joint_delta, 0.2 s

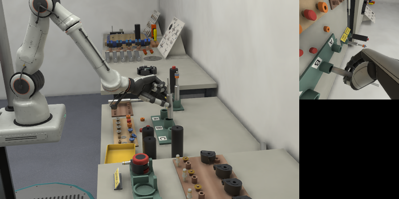R joints 13 14 134 -32 -51 -35, 681 -36 133, 83 -32 -45, 36 93 1, 19, tips 22 47 176, 33 87 177, 9 86 178, -14 61 80, -31 59 73. Torso joints 397. Base. Camera 428 -1482 701, 11 93 -35, 99 -12 -3

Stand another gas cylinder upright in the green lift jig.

R500505501508492494485t503534487i498484494m499481491r500500500l501500501 B500500500
